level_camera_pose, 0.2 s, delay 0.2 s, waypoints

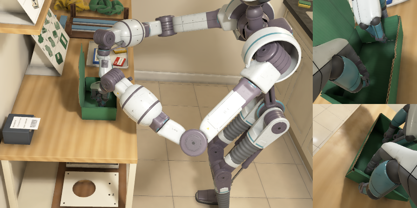R -131 1204 1687, -2 96 26, 5 26 -96, 11, tips 23 43 152, 22 92 154, 9 56 81. L -144 1207 1519, 1 100 0, 68 -1 -73, 0, tips 21 -49 153, 26 -65 155, 9 -54 85. Base. Camera 1246, 7 61 79, 99 -11 0
R467801672498596526505526404011t500500500i500500500m500500500 L464802630501600500568499427000t500500500i500500500m500500500 B500500500

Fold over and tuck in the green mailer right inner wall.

R467803672499596527505527404009t498498500i501498499m500499507 L464802630501600499568499426000t501497500i501503499m500500499
